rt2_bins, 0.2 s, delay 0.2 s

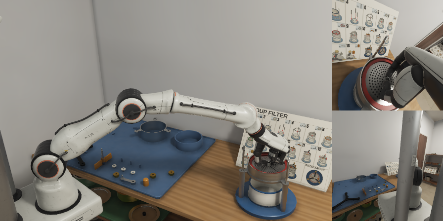R 745 -484 175, 1 4 -100, 82 -57 -2, 3, tips 24 47 155, 26 81 156, 9 64 89, -15 61 79, -31 60 72. Base. Camera -419 -1119 1036, 62 66 -42, 71 -70 -4

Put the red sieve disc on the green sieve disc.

0 127 127 128 128 128 128 255 128 128 128 128 128 128 128 128 128 128 128 128 128 128 128 128 128 128
